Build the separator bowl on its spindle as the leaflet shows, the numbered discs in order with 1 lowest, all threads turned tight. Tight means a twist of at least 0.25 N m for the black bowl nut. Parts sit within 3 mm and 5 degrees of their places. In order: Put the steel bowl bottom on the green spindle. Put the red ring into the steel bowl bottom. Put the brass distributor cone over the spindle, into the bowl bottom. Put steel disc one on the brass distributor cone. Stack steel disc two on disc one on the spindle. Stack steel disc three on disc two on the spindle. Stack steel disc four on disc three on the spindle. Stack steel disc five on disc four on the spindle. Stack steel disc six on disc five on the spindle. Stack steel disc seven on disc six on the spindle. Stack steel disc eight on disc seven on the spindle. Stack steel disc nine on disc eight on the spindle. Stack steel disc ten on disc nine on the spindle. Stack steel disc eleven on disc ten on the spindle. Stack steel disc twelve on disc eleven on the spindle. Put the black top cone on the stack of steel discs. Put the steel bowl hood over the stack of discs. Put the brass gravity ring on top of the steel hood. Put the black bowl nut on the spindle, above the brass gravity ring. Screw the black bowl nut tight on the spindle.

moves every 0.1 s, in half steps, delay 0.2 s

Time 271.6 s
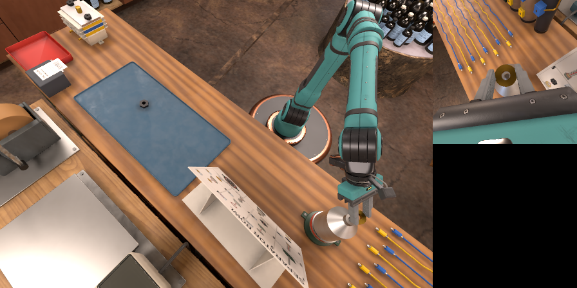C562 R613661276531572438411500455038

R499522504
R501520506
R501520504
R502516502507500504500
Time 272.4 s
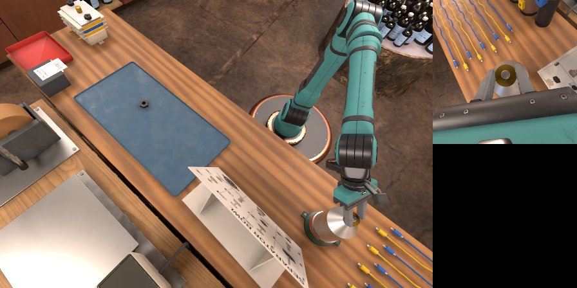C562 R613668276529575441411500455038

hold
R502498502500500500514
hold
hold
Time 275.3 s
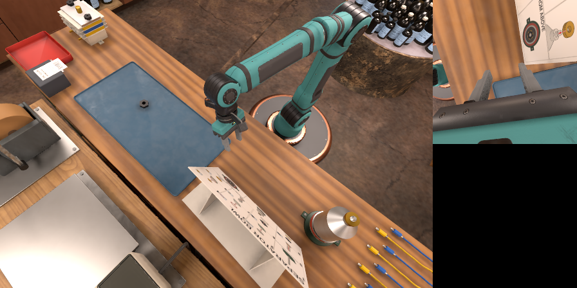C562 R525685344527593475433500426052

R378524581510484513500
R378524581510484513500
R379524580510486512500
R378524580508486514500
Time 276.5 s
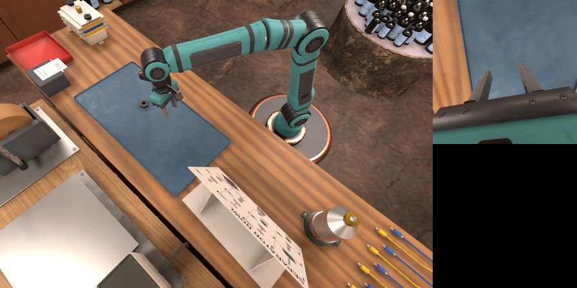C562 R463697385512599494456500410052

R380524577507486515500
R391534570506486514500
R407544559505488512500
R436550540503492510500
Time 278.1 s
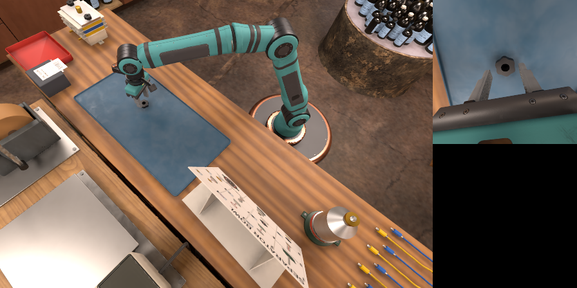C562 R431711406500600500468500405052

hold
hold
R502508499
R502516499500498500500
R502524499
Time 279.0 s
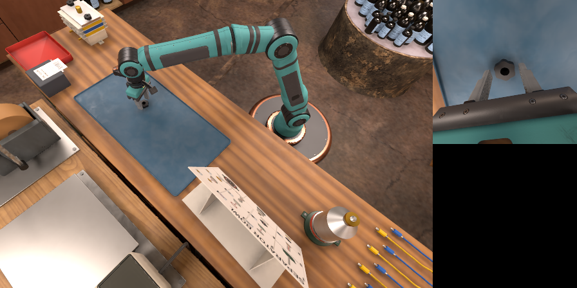C562 R431715405500600500469500405052

R502496499500500500460
R502496499500500500460
R502496499500500500460
R502498499500500500490
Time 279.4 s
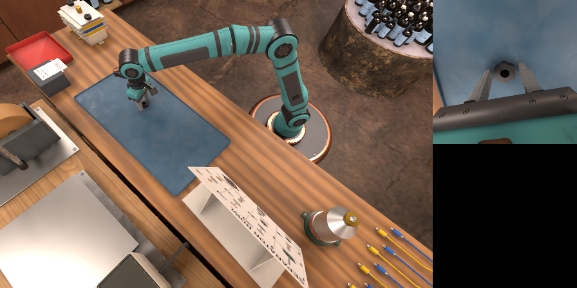C562 R432716405500600500469500405051

R502492499500500500490
R504472499500500500490
R507446496
R525420485500492500500
R548410470500484500500
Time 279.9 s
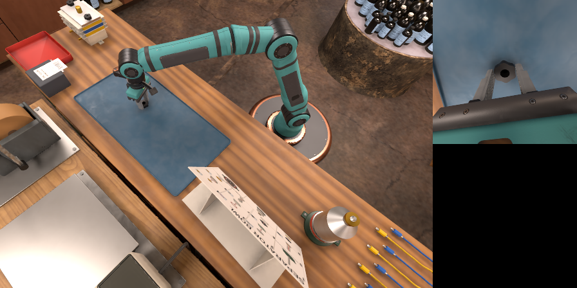C562 R431715405501600499469500405041

R575422450500474500500
R597440433500466500500
R609458424500462500500
R613466421500460500500
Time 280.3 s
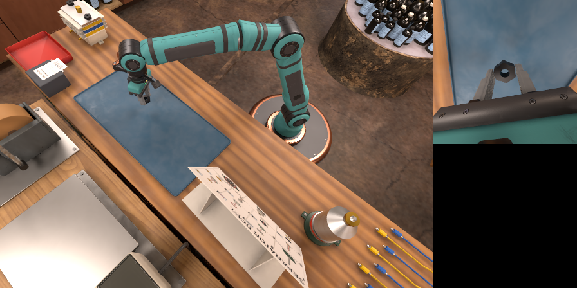C562 R438702401500600500476500403041

R614468422500458500500
R616468420498458500500
R617468421498458500500
R616468420498460500500
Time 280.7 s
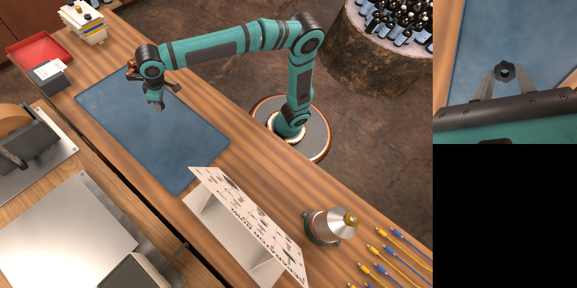C562 R456696388500600500499500400041

R614468421500460500500
R614468421500460500500
R616468421500460500500
R615468422498458499500
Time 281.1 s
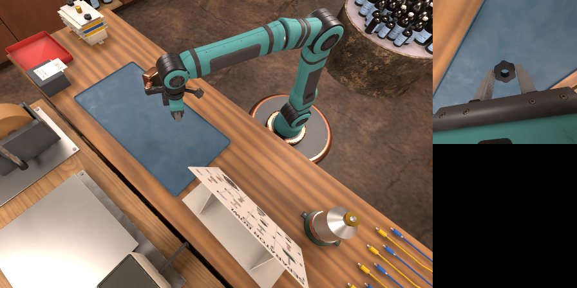C562 R476691374500600500524500403041

R616468421498458499500
R614468422499460497500
R615468421499460497500
R614468421498460499500
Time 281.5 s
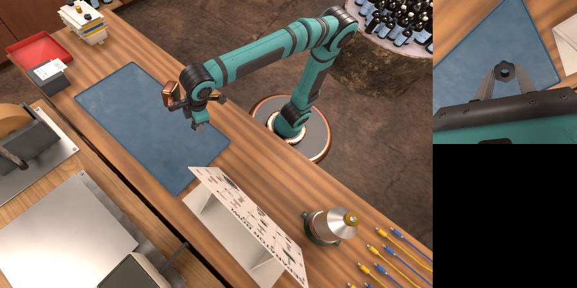C562 R495686360499600500547500412041

R614468421498458499500
R615468423498458499500
R614468422498460499500
R614468422499460499500
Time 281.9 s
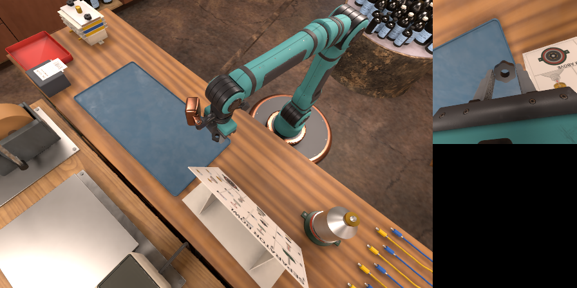C562 R514681347500600500567500425041

R615468421499460498500
R615468423499460498500
R614468422499458498500
R614468421499458498500
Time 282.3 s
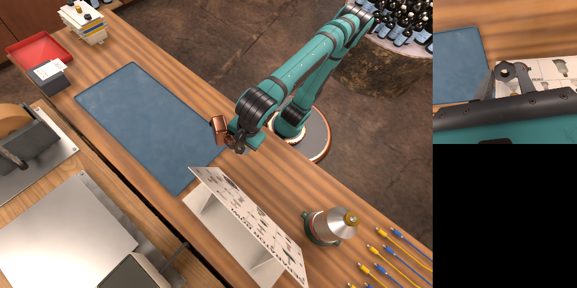C562 R533676333500600500583500444041

R613468422499460498500
R614468421500460500500
R613470422500460500500
R613468421498460499500
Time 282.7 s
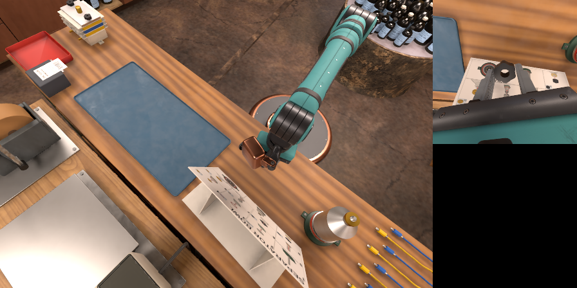C562 R553671320500600500594500466041

R613468423498460498500
R614468422498458498500
R614468421500458498500
R614470422500460498500
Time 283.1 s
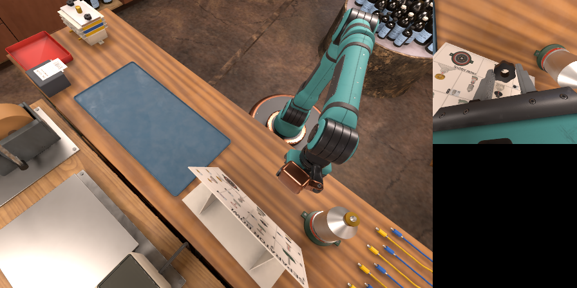C562 R572666306500600500599500489041

R613472422500464498500
R614476422498470498500
R613482422498478498500
R606490427498486500500
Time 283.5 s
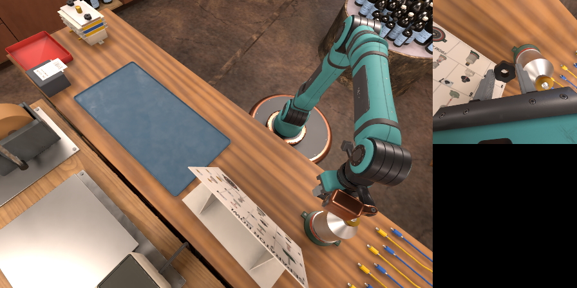C562 R591661293500600500599500513041

R583502444
R556512463500492500500
R527512482500460498500
R510506494500422498500
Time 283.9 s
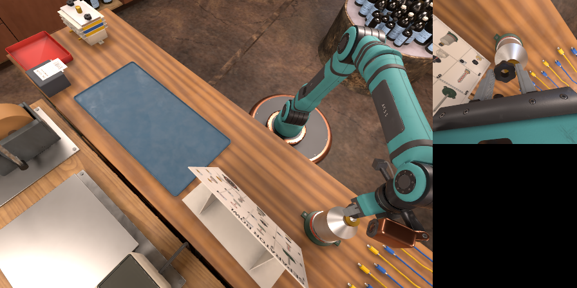C562 R609659280500600500597500523041

R502500501498392499500
R501498503498380499500
R501496503498378499500
R500496503500378500500
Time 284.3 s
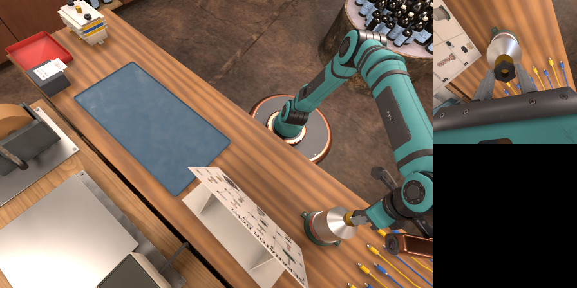C562 R613661278500600500582500557041

R500496503500378500500
R502498504500378500500
R501498504500378500500
R500498502500376500500
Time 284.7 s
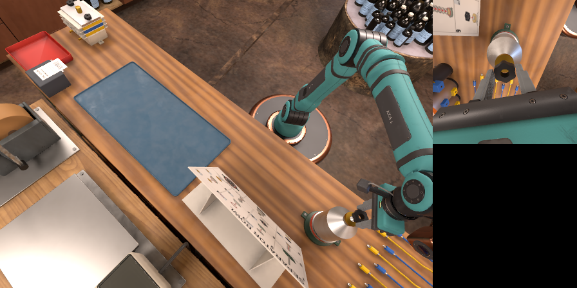C562 R613661278500600500524500597041

R500496502500376500500
R501496502500384500500
R501496503500418500500
R500496503500456500500
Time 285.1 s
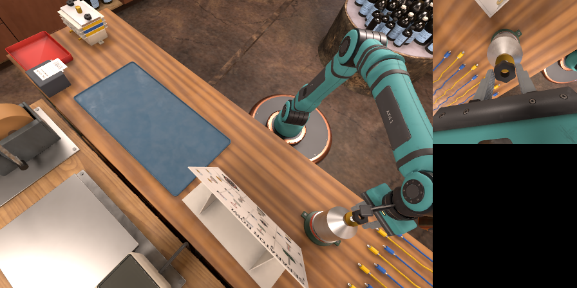C562 R613661277500600500453501588041

hold
hold
hold
hold
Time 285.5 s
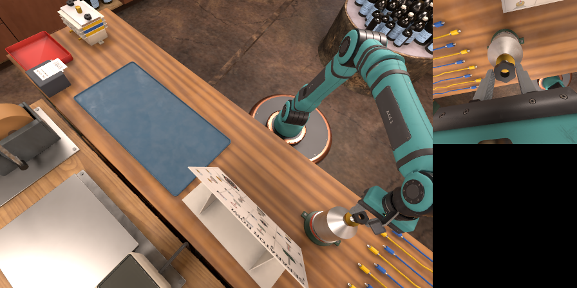C562 R613661277500600500425501566041

hold
R501498504
R501498507
hold
R500496506
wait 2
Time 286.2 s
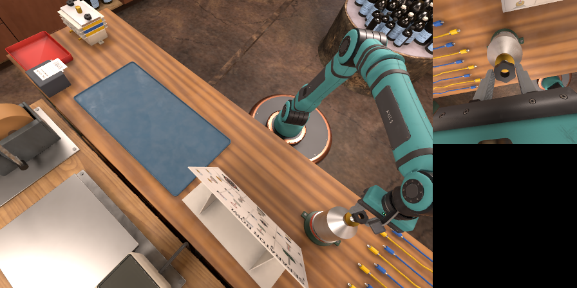C562 R613661278500600500425501566041

R497502500
R497508497500498500500
R497512497
R499512499
R500514503
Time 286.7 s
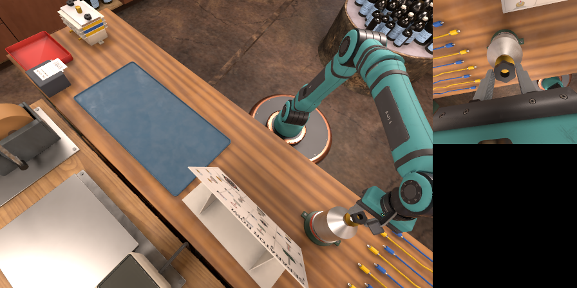C562 R612662277500600500424500565041

R500514503500508500500
R500510503500544500500
R501506501499586501500
R501506501500616500500
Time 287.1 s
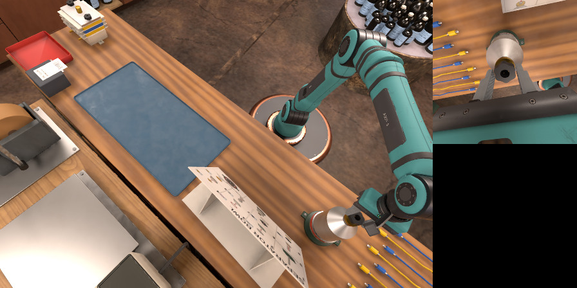C562 R612665277501600500426501567041

R502506501500628500500
R502506501500632500500
R502504501500632500500
R502504500500634500500
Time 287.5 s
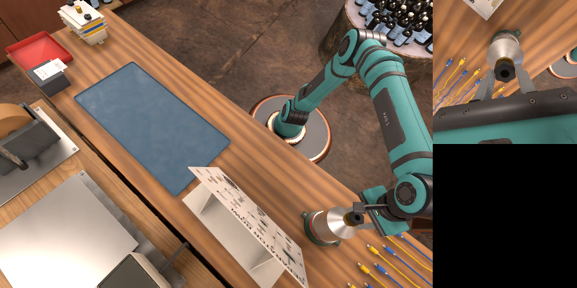C562 R612665277500600500482500598041

R502504500500634500500
R502504499500634500500
R502504499500632500500
R502504499500632500500
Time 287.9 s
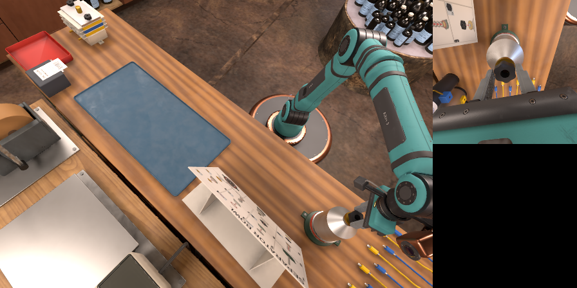C562 R612665278500600499556500583041

R501504498500632500500
R501504498500634500500
R501506498500634500500
R500506498498634500500
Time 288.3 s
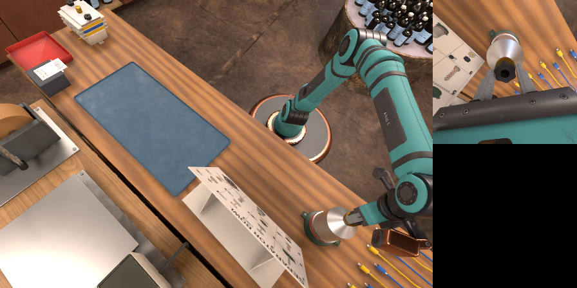C562 R612665278500600500598500520041

R500506498498632500500
R499506498500632500500
R499506498499634498500
R499506498497634500500
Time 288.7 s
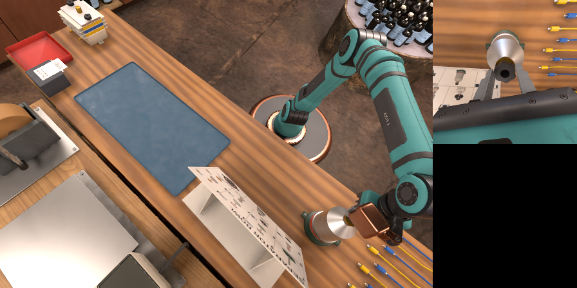C562 R612665278500600500584500445041

R498506499500634500500
R498506499500632500500
R498506499500634500500
R498506500498634500500
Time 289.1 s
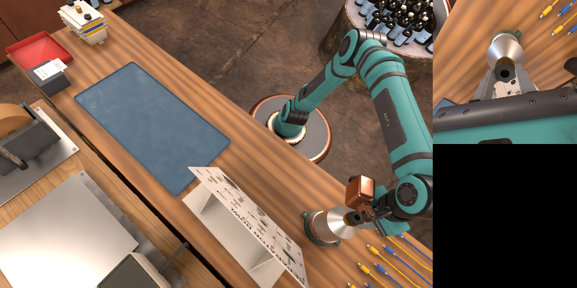C562 R613665278500600500520500402041

R498506500500634500500
R498506501500632500500
R498506501500626500510
R498506501500590500500
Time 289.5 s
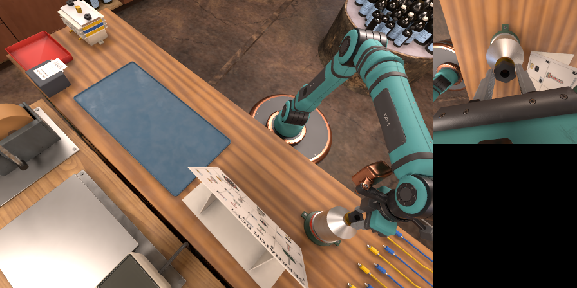C562 R613665277501600500446500416041

hold
R501494506499516502500
R502494504499496502500
R501496503500454500500
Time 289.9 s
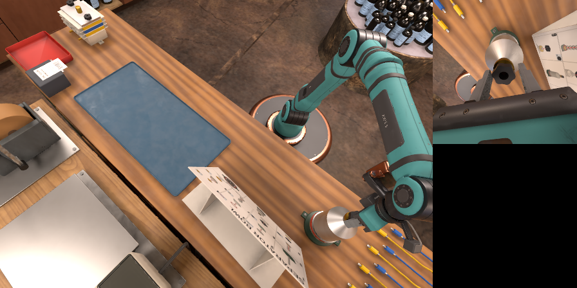C562 R612667277500600500413500451051

R501496503500408500500
R501496503500376500500
R500496503500362500500
R500496503500360500500
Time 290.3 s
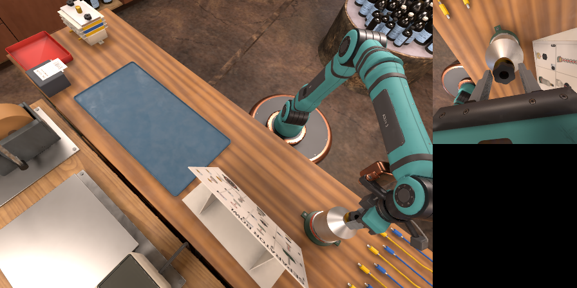C562 R612666277500600500432500427051

R499496503498358501500
R501496504498358500500
R502496504498358500500
R502496502500360500500
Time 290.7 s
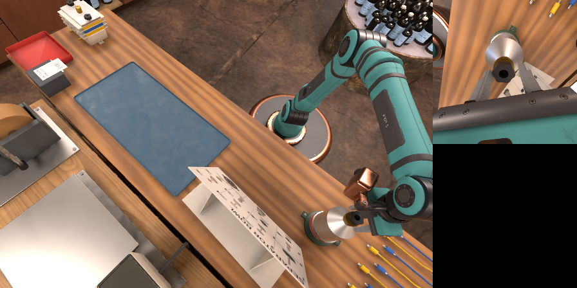C562 R612666277500600500508500400051

R501498503499360502500
R500498503499360502500
R500496503497358500500
R499496503499358498500
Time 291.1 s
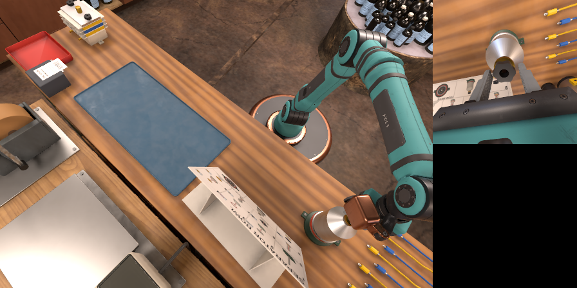C562 R612666277500600500579500439051

R501496502500358500500
R501496504500358500500
R502496504498358500500
R501496504498360499500
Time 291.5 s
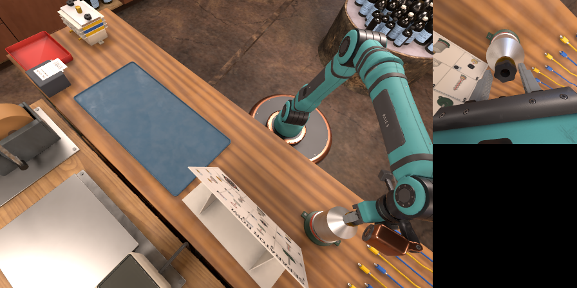C562 R612666277500600500598500518051

R501496503498360499500
R500496503500360500500
R500496503500358500500
R499498503500358500500
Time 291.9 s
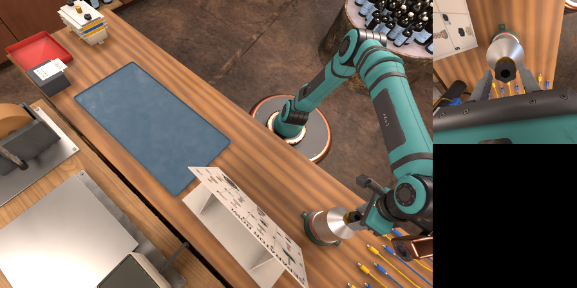C562 R612666277500600500553500585051

R500498502500358500500
R500496502500358500500
R502496502500358500500
R500496504500360500500
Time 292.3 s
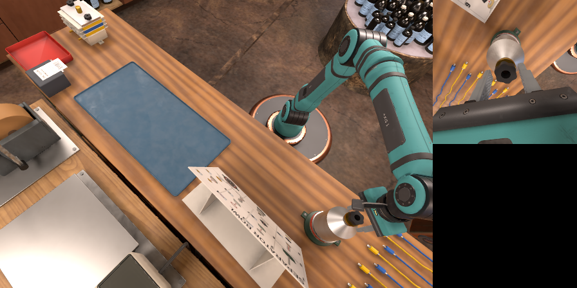C562 R612666277500600499472500596051

R502496504500368500500
R501496504500406500500
R501496502501450502500
hold
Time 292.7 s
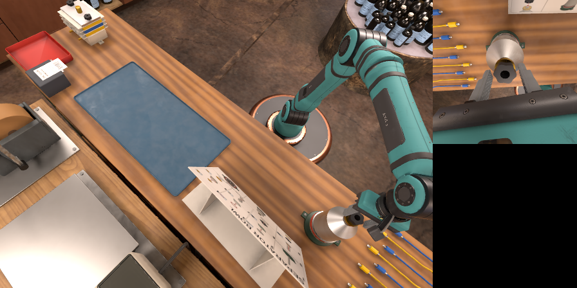C562 R612666277500600499411501546051

R501498502
R501498504500500500500
hold
R501496504500500500460
R499496503500500500460
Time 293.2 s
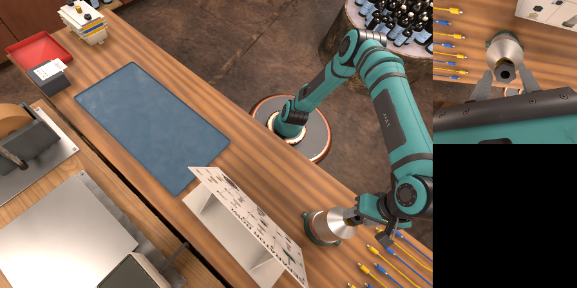C562 R612666277500600500406500534051

R501496502500500500460
R501496502500500500490
R501498502500524500490
R501498502500570500490
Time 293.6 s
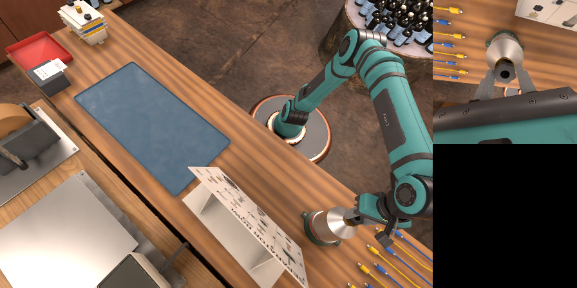C562 R612666277500600500406500534041

R501498502500610500500
R501498502500632500500
R501498502500640500500
R502498501500642500500
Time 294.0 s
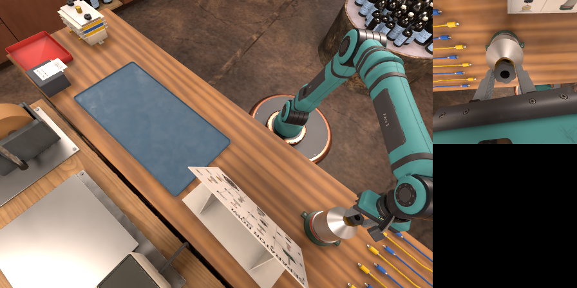C562 R612666277500600500421500561041

R502498501500642500500
R502498501500642500500
R502498500500642500500
R502498500500642500500
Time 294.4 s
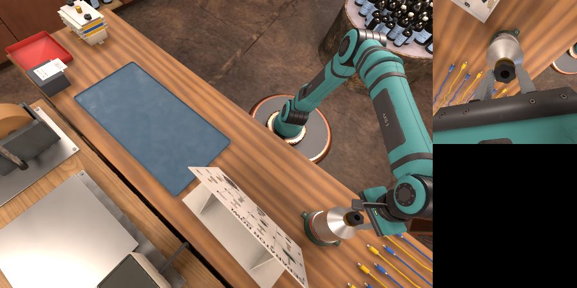C562 R612666277500600500492500600041

R502498499500642500500
R502498499500642500500
R501498499500642500500
R501498498498642499500
